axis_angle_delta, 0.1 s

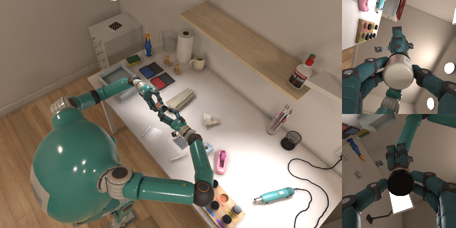R 474 -25 260, 0 100 0, -92 0 40, 33, tips 0 -24 145, 12 25 146, -12 26 147. L 472 12 261, 1 -100 0, 28 0 96, 29, tips 0 25 144, 12 -22 146, -12 -22 146. Base. Camera 7 -601 1305, 38 42 -82, 77 -64 3

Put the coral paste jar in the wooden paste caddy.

right position: 0.1 0.1 -0.1; rotation: -0.06 0.97 -0.22 1.0; gripper: 1.7; thumb: 0.0 3.1 -1.5; index: 0.0 -2.6 -1.0; middle: 0.0 -2.7 -1.0
left position: -0.1 -0.1 0.1; rotation: -0.09 -0.99 -0.14 1.1; gripper: 1.4; thumb: 0.0 -2.5 -1.1; index: 0.0 2.1 -0.8; middle: 0.0 1.8 -0.7
base: 0.0 0.0 0.0
